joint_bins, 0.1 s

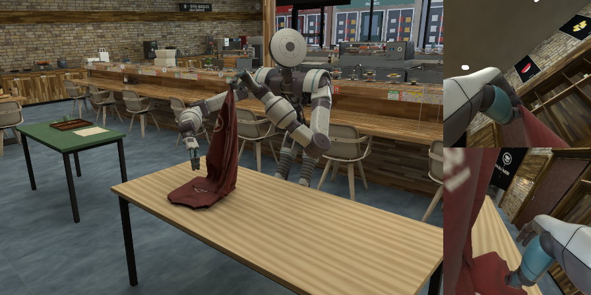R joints 93 42 -71 80 89 -36 -16, 906 -127 203, 18 26 -95, 68 66 31, 80, tips 22 8 153, 30 108 154, 6 108 154. L joints 78 21 -45 130 -32 -72 51, 726 6 630, 98 -1 -20, -20 1 -98, 0, tips 20 -46 153, 30 -64 155, 8 -55 151. Torso joints 450. Base. Camera 2315 1165 909, -75 -59 -30, -61 79 -4

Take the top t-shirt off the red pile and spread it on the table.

128 134 127 133 132 130 136 173 128 128 128 128 128 128 128 128 128 131 127 129 128 128 127 126 1 128 128 128 128 128 128 128 128 128 128 128 128 128
